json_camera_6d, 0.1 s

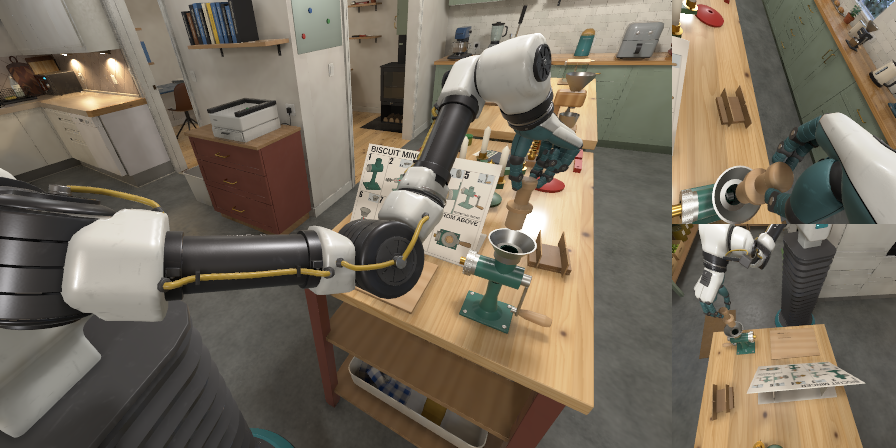R 349 -78 551, 7 83 56, 95 -23 21, 24, tips 15 26 124, 24 65 126, 6 66 125, -10 42 56, -22 41 51. Base. Camera 1492, -8 -82 -56
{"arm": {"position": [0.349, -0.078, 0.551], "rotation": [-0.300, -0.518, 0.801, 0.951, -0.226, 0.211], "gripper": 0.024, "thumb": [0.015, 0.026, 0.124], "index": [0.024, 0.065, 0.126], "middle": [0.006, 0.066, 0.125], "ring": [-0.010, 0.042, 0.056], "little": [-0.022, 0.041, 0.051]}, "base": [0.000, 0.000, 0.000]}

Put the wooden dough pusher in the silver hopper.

{"arm": {"position": [0.356, -0.051, 0.564], "rotation": [-0.276, -0.527, 0.804, 0.958, -0.214, 0.189], "gripper": 0.009, "thumb": [0.016, 0.040, 0.121], "index": [0.023, 0.058, 0.124], "middle": [0.006, 0.059, 0.123], "ring": [-0.010, 0.042, 0.056], "little": [-0.022, 0.041, 0.051]}, "base": [0.000, 0.000, 0.000]}
